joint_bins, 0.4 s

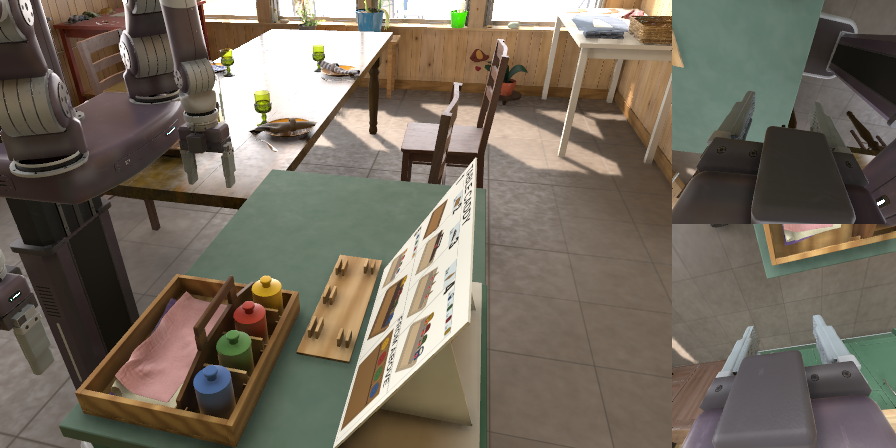R joints 63 14 47 84 0 35 -152, 231 -526 1054, 0 0 -100, 100 -3 0, 78. L joints -40 27 4 140 3 8 -53, 261 16 1050, 0 -1 -100, -100 1 0, 78. Torso joints 853. Base. Camera 760 -899 1538, -20 83 -52, 97 22 -2

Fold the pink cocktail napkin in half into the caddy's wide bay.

130 130 126 125 128 130 126 213 133 125 129 131 128 126 123 212 128 128 128 128
